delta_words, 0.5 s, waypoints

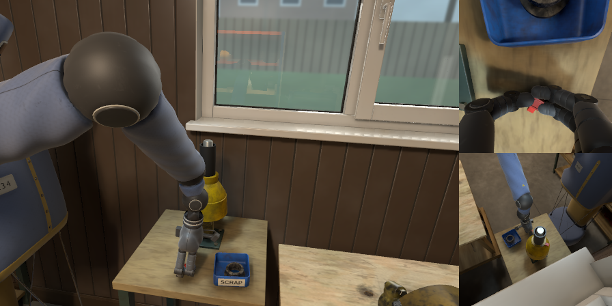R -108 639 739, -9 99 6, -14 4 -99, 0, tips 0 -14 158, 15 2 156, -15 15 160. Base. Camera 1340, 1 31 95, 100 -4 0

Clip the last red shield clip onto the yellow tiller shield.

R right 1 up 22 near 1 tipaway 0 open 1t500508497i500499500m500489496 B500500500
